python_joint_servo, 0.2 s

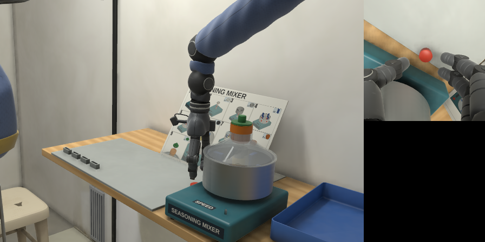R joints 97 43 -121 105 -63 -1 138, 720 -280 83, 0 0 -100, 97 22 0, 54, tips 0 -39 176, 15 38 178, -15 37 178. Torso joints 846. Base. Camera -327 -744 523, 87 43 -25, 46 -89 5
arm.servo_j([1.701, 0.744, -2.118, 1.836, -1.108, -0.026, 2.406])
arm.gripper.move(0.054)
arm.move_thumb(0.000, -0.039, 0.176)
arm.move_index(0.015, 0.038, 0.178)
arm.move_middle(-0.015, 0.037, 0.178)
torso.move(0.846)
base.move(0.000, 0.000, 0.000)

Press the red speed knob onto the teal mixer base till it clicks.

arm.servo_j([1.684, 0.742, -2.119, 1.826, -1.097, -0.037, 2.398])
arm.gripper.move(0.046)
arm.move_thumb(0.000, -0.035, 0.176)
arm.move_index(0.015, 0.033, 0.178)
arm.move_middle(-0.015, 0.033, 0.178)
